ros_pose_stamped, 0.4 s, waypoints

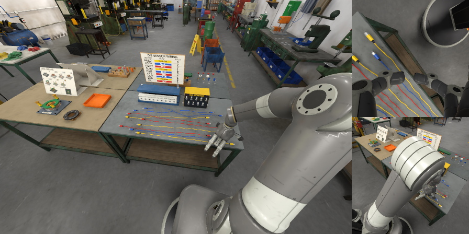R 500 8 174, 0 0 -100, -87 49 0, 16, tips 0 -23 157, 30 123 158, 0 16 158, -30 123 158. Base. Camera 16 179 889, 64 19 -74, 29 -96 0
pose: {position: {x: 0.5002, y: 0.0080, z: 0.1736}, orientation: {x: -0.507, y: 0.862, z: 0.002, w: 0.001}}
gripper: {position: 0.0156}
thumb: {thumb_x: 0.0000, thumb_y: -0.0229, thumb_z: 0.1568}
index: {index_x: 0.0303, index_y: 0.1229, index_z: 0.1584}
middle: {middle_x: 0.0000, middle_y: 0.0160, middle_z: 0.1585}
ring: {ring_x: -0.0303, ring_y: 0.1229, ring_z: 0.1584}
base: {forward: 0.0000, left: 0.0000, turn_left: 0.000}

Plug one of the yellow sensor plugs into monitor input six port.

pose: {position: {x: 0.5003, y: 0.0082, z: 0.1737}, orientation: {x: -0.505, y: 0.863, z: -0.001, w: -0.001}}
gripper: {position: 0.0175}
thumb: {thumb_x: 0.0000, thumb_y: -0.0212, thumb_z: 0.1578}
index: {index_x: 0.0303, index_y: 0.1249, index_z: 0.1571}
middle: {middle_x: 0.0000, middle_y: 0.0197, middle_z: 0.1604}
ring: {ring_x: -0.0303, ring_y: 0.1249, ring_z: 0.1571}
base: {forward: 0.0253, left: 0.0001, turn_left: 0.011}
